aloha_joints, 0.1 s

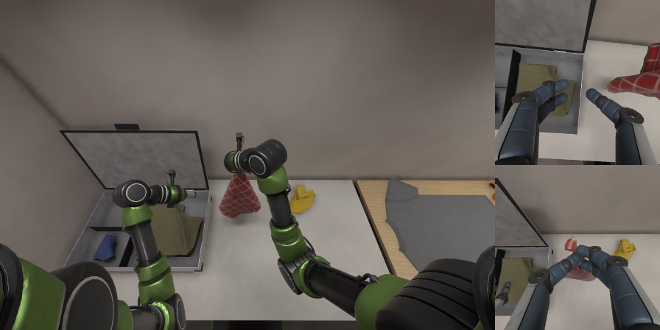R joints -29 16 131 21 -100 113, 526 29 517, 61 0 -79, 7 -100 5, 0, tips 0 -3 145, 12 7 147, -12 9 144. L joints 20 -5 133 50 -109 85, 466 255 382, 47 0 -88, 0 -100 0, 25, tips 0 22 145, 12 -21 146, -12 -21 146. Torso joints 837. Base. Head 0 52. Camera 109 5 1036, 62 0 -79, 0 -100 0
[0.348, -0.093, 2.323, 0.871, -1.896, 1.482, 0.20, 0.000, 0.022, 0.145, 0.012, -0.021, 0.146, -0.012, -0.021, 0.146, -0.514, 0.283, 2.292, 0.363, -1.739, 1.972, 0.00, 0.000, -0.003, 0.145, 0.012, 0.007, 0.147, -0.012, 0.009, 0.144, 0.837, 0.000, 0.000, 0.000, 0.002, 0.906]

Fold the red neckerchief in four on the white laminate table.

[0.347, -0.093, 2.323, 0.870, -1.895, 1.483, 0.20, 0.000, 0.022, 0.145, 0.012, -0.021, 0.146, -0.012, -0.021, 0.146, -0.513, 0.283, 2.292, 0.364, -1.739, 1.972, 0.00, 0.000, 0.011, 0.138, 0.012, -0.007, 0.141, -0.012, 0.004, 0.142, 0.837, 0.000, 0.000, 0.000, 0.002, 0.906]
